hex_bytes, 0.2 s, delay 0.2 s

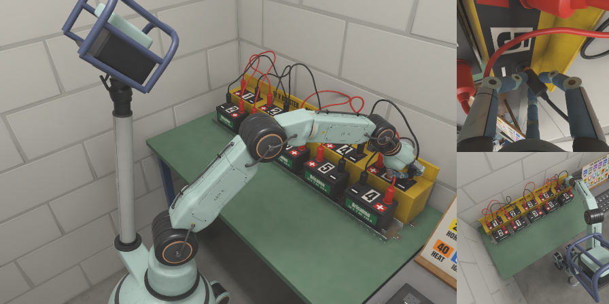R 545 767 862, 62 77 15, 75 -64 15, 21, tips 0 -18 145, 17 10 145, -16 9 145. Base. Camera 949, -3 61 80, 100 5 0

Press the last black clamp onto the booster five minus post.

7FD7C284A800800800F4F800800800800800800800800800800800800
